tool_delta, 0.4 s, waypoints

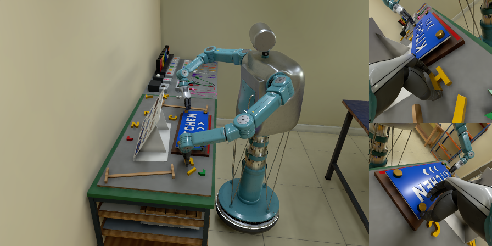R 35 898 1761, 0 100 0, 19 0 -98, 41, tips 15 19 124, 24 75 125, 7 75 126. L 30 969 1259, 0 100 0, 13 0 -99, 34, tips 15 -13 124, 15 -80 125, 6 -44 71. Base. Camera 1820, 1 50 86, 100 -2 0

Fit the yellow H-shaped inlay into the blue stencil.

R500500477500500500499t500500500i500500500m500499500 L501494481500500495485t501483498i502517498m500500496 B500500500
